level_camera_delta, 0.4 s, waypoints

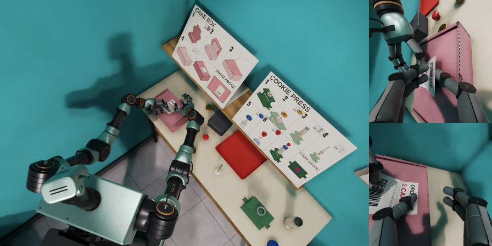R -1 1312 759, -36 52 77, 74 -34 58, 51, tips 0 -35 146, 12 33 147, -12 33 147. L -92 1306 699, 83 56 8, -48 77 -43, 9, tips 0 15 145, 12 -11 146, -12 -11 146. Base. Camera 2238, 2 91 42, 100 -2 0

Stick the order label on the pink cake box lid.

R501505499500500498501t500499501i500500500m500500500 L468489474499500500501t500500498i500497500m500497500 B500500500
